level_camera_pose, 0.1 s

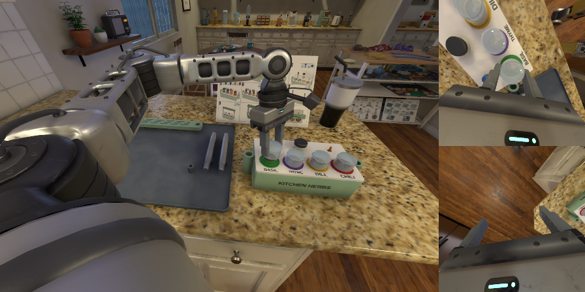R 466 97 -79, 0 100 0, -69 0 72, 110. L 144 303 356, 14 98 -17, -79 0 -62, 46. Base. Head 46 40. Camera 438, 0 64 77, 100 0 0
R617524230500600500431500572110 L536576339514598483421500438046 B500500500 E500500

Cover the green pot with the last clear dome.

L536578339514598483422500438035
